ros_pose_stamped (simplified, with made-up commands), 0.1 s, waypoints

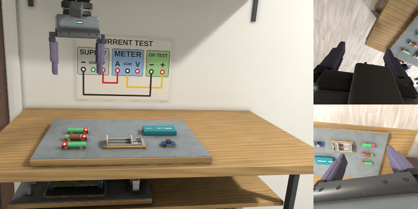R 218 -326 1051, 0 0 -100, 0 100 0, 94. L 391 -34 1080, 0 0 -100, 0 -100 0, 94. Base. Camera -492 -211 1145, 88 -41 -24, -41 -91 6
right_pose: {position: {x: 0.2179, y: -0.3261, z: 1.0508}, orientation: {x: 0.000, y: -1.000, z: 0.001, w: 0.000}}
right_gripper: {position: 0.0940}
left_pose: {position: {x: 0.3906, y: -0.0341, z: 1.0798}, orientation: {x: -1.000, y: 0.000, z: 0.000, w: 0.000}}
left_gripper: {position: 0.0940}
base: {forward: 0.0000, left: 0.0000, turn_left: 0.000}

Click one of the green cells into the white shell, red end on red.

right_pose: {position: {x: 0.2207, y: -0.3258, z: 1.0488}, orientation: {x: 0.018, y: -1.000, z: 0.001, w: 0.000}}
right_gripper: {position: 0.0860}
left_pose: {position: {x: 0.3905, y: -0.0340, z: 1.0797}, orientation: {x: -1.000, y: 0.000, z: 0.000, w: 0.000}}
